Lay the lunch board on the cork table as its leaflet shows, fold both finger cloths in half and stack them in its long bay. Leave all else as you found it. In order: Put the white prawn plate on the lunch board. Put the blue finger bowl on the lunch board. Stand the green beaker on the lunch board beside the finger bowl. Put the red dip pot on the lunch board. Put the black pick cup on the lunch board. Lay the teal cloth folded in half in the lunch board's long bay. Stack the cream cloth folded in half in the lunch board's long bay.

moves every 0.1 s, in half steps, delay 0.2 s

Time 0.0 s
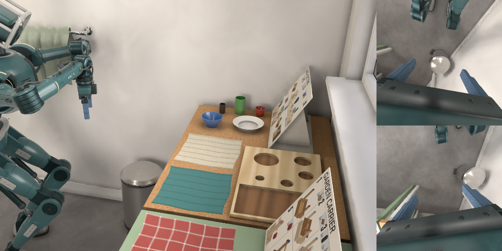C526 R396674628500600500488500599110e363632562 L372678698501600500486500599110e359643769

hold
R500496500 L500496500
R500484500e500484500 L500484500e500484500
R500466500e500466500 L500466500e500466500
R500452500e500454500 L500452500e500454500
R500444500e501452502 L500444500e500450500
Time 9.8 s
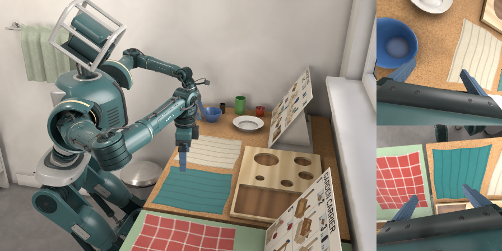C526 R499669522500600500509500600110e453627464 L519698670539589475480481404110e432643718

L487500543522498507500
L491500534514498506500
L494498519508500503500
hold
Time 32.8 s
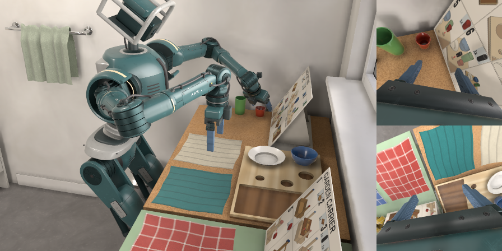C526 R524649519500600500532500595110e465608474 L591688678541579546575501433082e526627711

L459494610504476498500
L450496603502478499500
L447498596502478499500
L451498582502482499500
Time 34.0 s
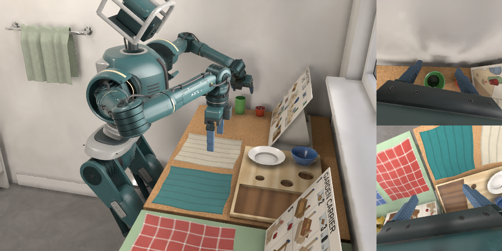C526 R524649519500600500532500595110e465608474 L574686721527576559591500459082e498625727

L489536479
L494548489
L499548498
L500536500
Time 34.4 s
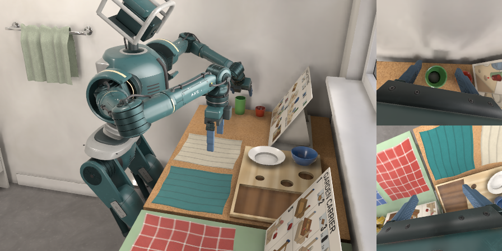C526 R524649519500600500532500595110e465608474 L572689718527576559591500459082e500625727

L500520500
L500508500
hold
hold
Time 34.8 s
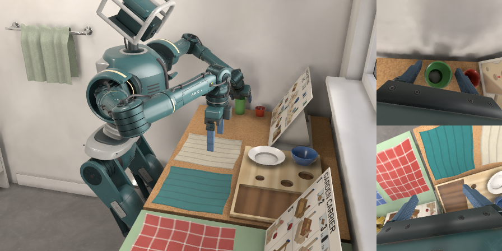C526 R524649519500600500532500595110e465608474 L572697718526576559591500459082e502626726

L500498500500500500460
L500498500500500500460
L500500500500500500460
L500500500500500500460
L500500500500500500460
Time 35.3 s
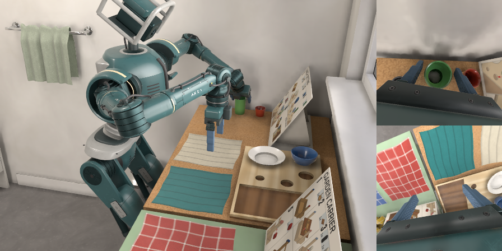C526 R524649519500600500532500595110e465608474 L572697718527576559591500459073e502626726

L500500500500500500490
L500496500500500500490
L501480497500500500490
L501462488500502500500
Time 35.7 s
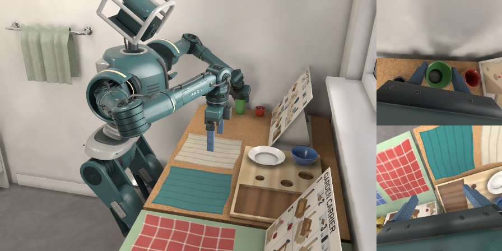C526 R524649519500600500532500595110e465608474 L572697718526576559591500459057e502626726

L501456459500512500500
L500458428500522500500
L501466402500528500500
L501476391500530500500
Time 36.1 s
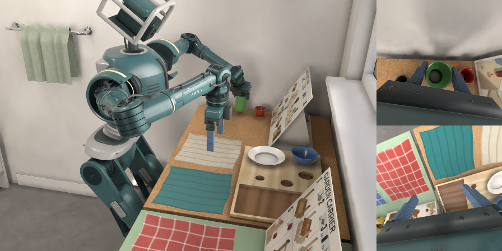C526 R524649519500600500532500595110e465608474 L572691714528576558590500456057e501625726

L502482388500532500500
Re500500500 L502482388500532500500e550498476
L502480388498534501500e557494470
L504480387500534500500
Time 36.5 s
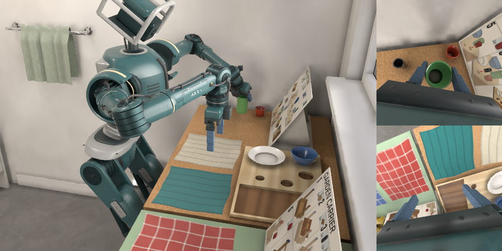C526 R524649519500600500532500595110e465608474 L572685693540576551579500438057e508626724

L504484387500532500500
L507486385500532500500
L510488386498532501500
L513490387498534501500
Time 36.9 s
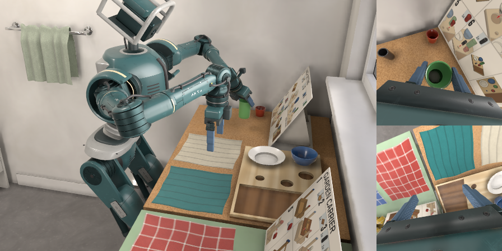C526 R524649519500600500532500595110e465608474 L573682669551576540562500421057e520625716

L517492387500534500500
L519494386500534500500e558494431
L523496384500534500500
R500500500 L526496387498534501500
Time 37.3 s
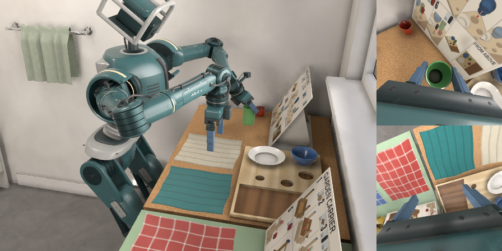C526 R524649519500600500532500595110e465608474 L575679645559576527541500409057e533626704

L528500386498534501500
L529502388497534499500
L530502389499534498500e531496430
L533504390500534500500
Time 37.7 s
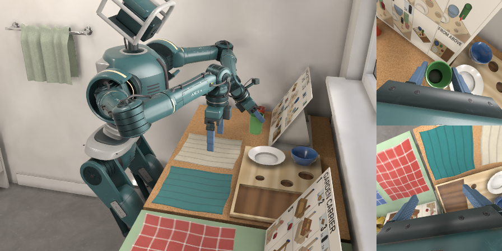C526 R524649519500600500532500595110e465608474 L580679621563577512518500402057e543626689

L535506391500532500500
L537508390497532499500
L540506391497534499500
L539508394498534501500
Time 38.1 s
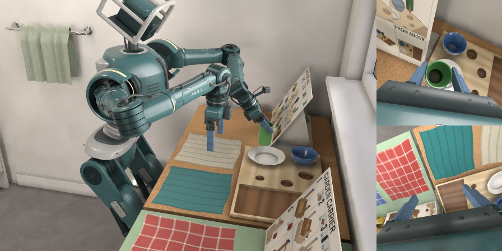C526 R524649519500600500532500595110e465608474 L587680598564577497495501400057e549626674

L538508396500532500500e507502433
L535508403499530498500e505502432
L528504424499524498500
L519502450497516499500
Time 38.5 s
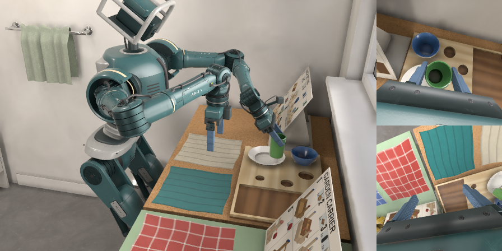C526 R524649519500600500532500595110e465608474 L595682576561577482472500404057e552627659

L511500474497508499500
L504500491500504500500
hold
hold
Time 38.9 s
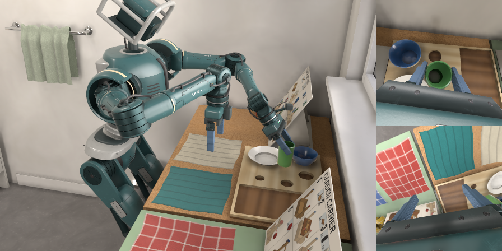C526 R524649519500600500532500595110e465608474 L599683564559576474460500408057e552628650

L519500497
L541502492
L567506485
L580508480
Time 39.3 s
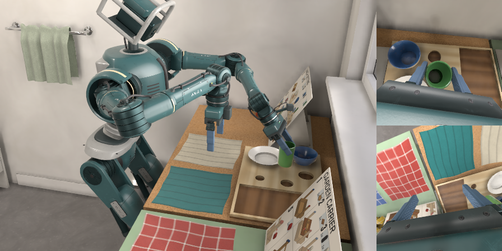C526 R524649519500600500532500595110e465608474 L600683563559576474459500409057e552628650

L577512482497500499500
L561520486
L535530493
L512536498
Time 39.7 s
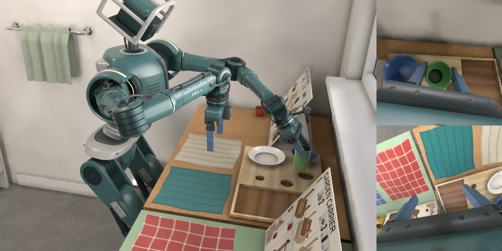C526 R524649519500600500532500595110e465608474 L615685560558577473459499409057e550631641

L500534500
L497528499
L500522500
L500522500
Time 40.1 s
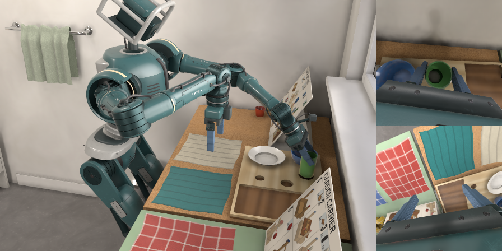C526 R524649519500600500532500595110e465608474 L619692559559576473459499409057e549635637

hold
hold
hold
L500506500501500502516
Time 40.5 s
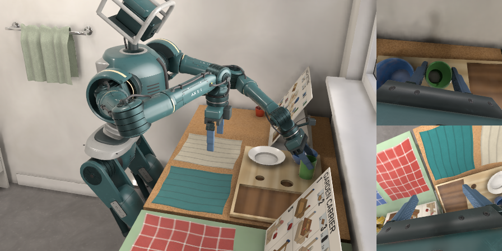C526 R524649519500600500532500595110e465608474 L619695559559576473459499409057e548637636

hold
hold
hold
L498496501
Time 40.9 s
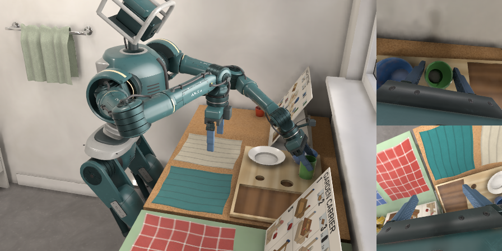C526 R524650519500600500532500595110e465608474 L620696559559576473459500409072e548638635

L495480503
L488460511500498500505
L474448532500496500500
L459450555500494500500e516460577
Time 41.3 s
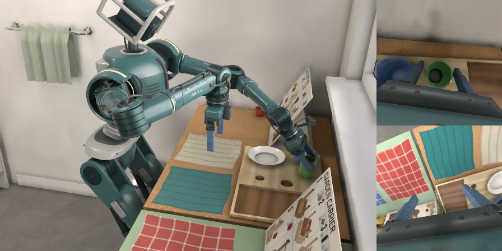C526 R524650519500600500532500595110e465608474 L619694559559577473459499409073e549637636

L449466579501490502500
L443484593500486504500
L440494601500484504500
L440494601501484502500
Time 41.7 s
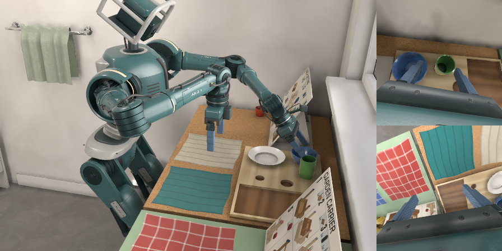C526 R524649519500600500532500595110e465608474 L611685569560576476463499407078e552630651

L440496601501486502500
L441496603502486504500e477486594
L447496605502484504500
L450498608502484504500
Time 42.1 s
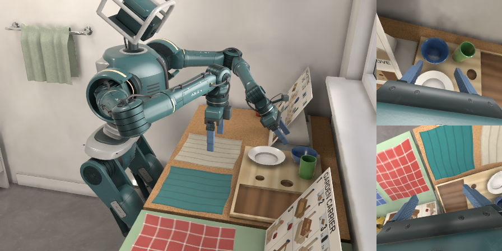C526 R524649519500600500532500595110e465608474 L599683590561577482473498404078e550628672

L459500610500484504500
L465504613500484504500
L473506616502484504500e442496587
L479510615502484504500e438492580
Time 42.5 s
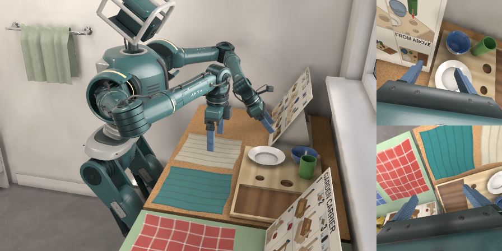C526 R524649519500600500532500595110e465608474 L589682612561578488484498401078e542626691

L487512617502484504500
L495514616502484504500
L503514616500484504500
L509514615499484503500
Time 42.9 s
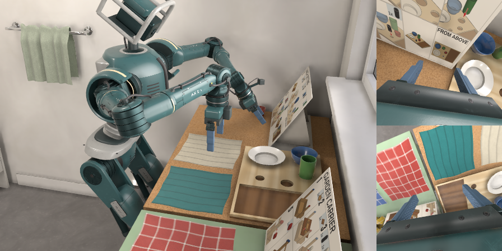C526 R524650519500600500532500595110e465608474 L584684636560580496495498400078e529625708

L515516614501484502500
L519518612501486502500
L523520612501486502500
L527520612501484502500
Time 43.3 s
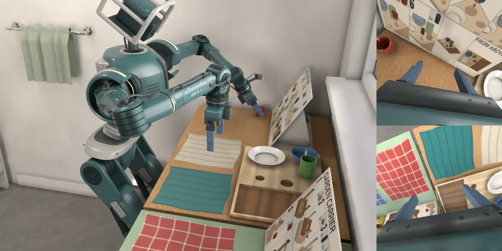C526 R524649519500600500532500595110e465608474 L586687660559581503507499400078e514626720

L531522610501484502500
L532520608501486502500
L529520607499486503500
L529518598499488503500
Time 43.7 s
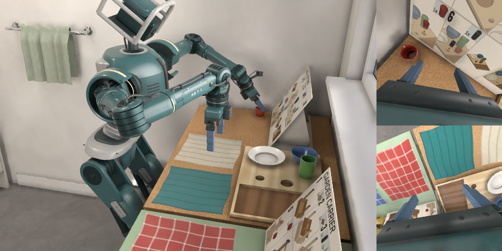C526 R524649519500600500532500595110e465608474 L592691683557582509517499401078e506625725

L524516580501490502500
L516510555502492499500
L508504528
L503502510500498500500
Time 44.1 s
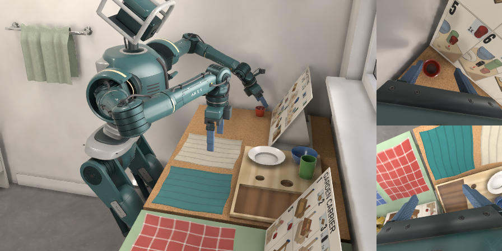C526 R524649519500600500532500595110e465608474 L598695704554583514526499403078e503625725

L500500500
hold
L500502500
L498516501
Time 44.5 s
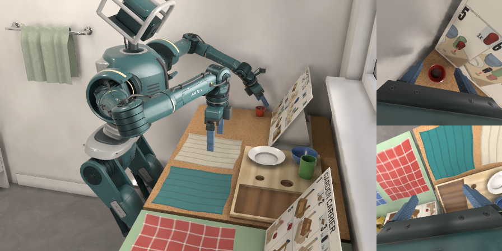C526 R524649519500600500532500595110e465608474 L599696707554583515528499404078e504625725

L498530501
L498540501
L499542498
L499538498
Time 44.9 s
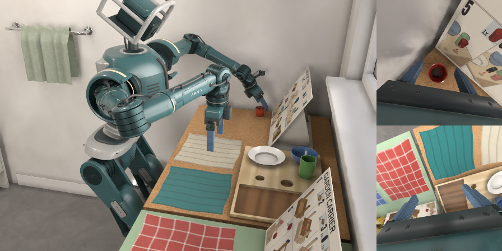C526 R524649519500600500532500595110e465608474 L598700707554583515528499404078e504626725

L500530500
hold
L499506498
hold
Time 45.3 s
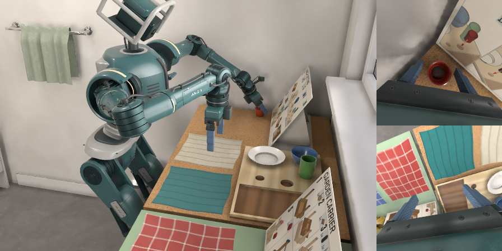C526 R524649519500600500532500595110e465608474 L598707707554583515528499404078e507627724

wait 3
L500500500500500500460
L501500502500500500460
L501500502500500500460
L500500500500500500460
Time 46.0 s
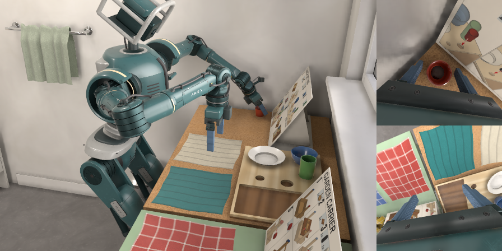C526 R524649519500600500532500595110e465608474 L598707707554583515528499404076e507627724

L499500498500500500460
L500500500500500500490
L500488500500500500490
L501470497500500500490
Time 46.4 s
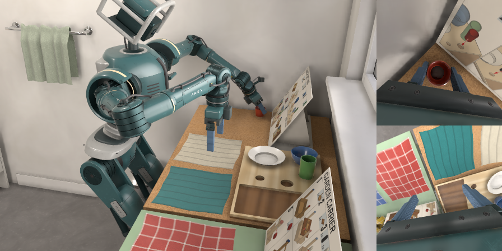C526 R524649519500600500532500595110e465608474 L598707707554583515527499404053e507627724

L499454476500502500500
L496452441500506500500
L492460412500510500500
L492468395500510500500
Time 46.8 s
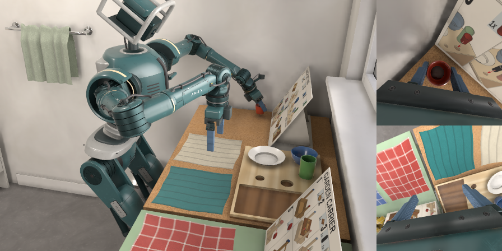C526 R524649519500600500532500595110e465608474 L598702705554583515527499404053e506626725

L492474391500510500500
L493476388500512500500
L490476387500512500500
L490476390500512500500
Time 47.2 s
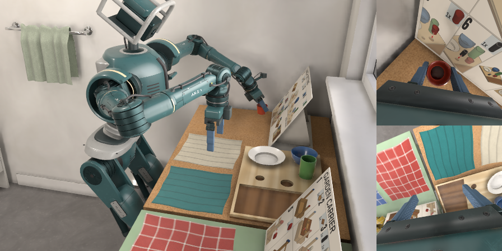C526 R524649519500600500532500595110e465608474 L596695685555583511520500402053e509627723

L491476389500512500500e556498464
L491478389500510500500e559496458
L491476389500510500500e559500453
L490478390501512502500
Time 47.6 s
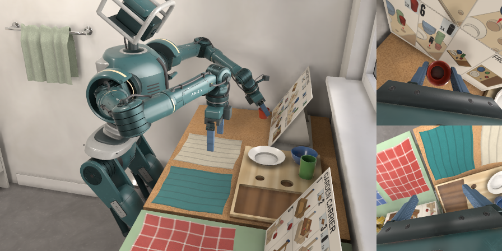C526 R524649519500600500532500595110e465608474 L594690662556583506512500401053e519628717

L491478389500512500500
L491480389500512500500
L490484387500512500500
L490486387498512501500
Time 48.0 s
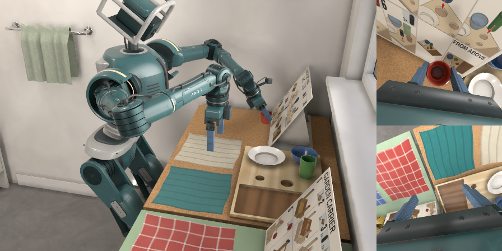C526 R524649519500600500532500595110e465608474 L592685639556583502504500400053e532628705

L490492387498512501500e549498418
L490496387499510498500
L489502386499512498500
L488508387500512500500
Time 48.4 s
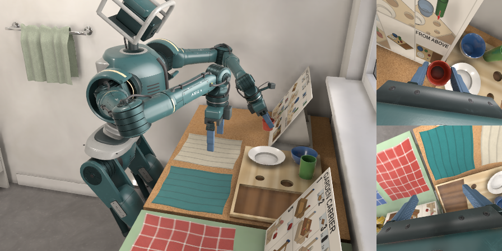C526 R524649519500600500532500595110e465608474 L590683616556583497496499400053e543629690

L490514390500512500500
L490518390500512500500e519508404
L491526392499510498500
L489532393499510498500
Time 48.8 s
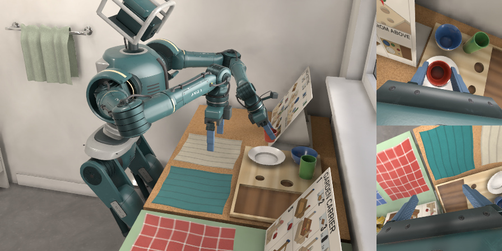C526 R524649519500600500532500595110e465608474 L588684592555583493488500401053e550631670

L489538397498510501500
L490542404498510501500
L491540419499510498500
L493532440499508498500
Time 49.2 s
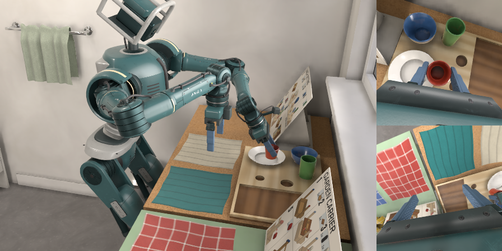C526 R524649519500600500532500595110e465608474 L586691570555583489481500402053e551635650

L497520465
hold
hold
hold
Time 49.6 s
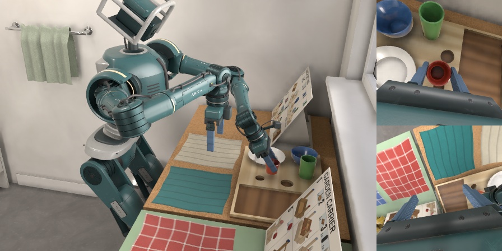C526 R524649519500600500532500595110e465608474 L584697556554583486476500403053e549639638

L500500500
L501500497
L515502490
L532502479
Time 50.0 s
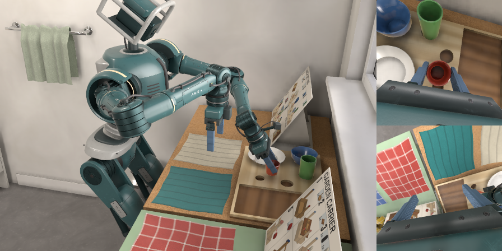C526 R524649519500600500532500595110e465608474 L584698556554583486476499403053e548640637

L550504467
L557508459
L546514467
L528522481
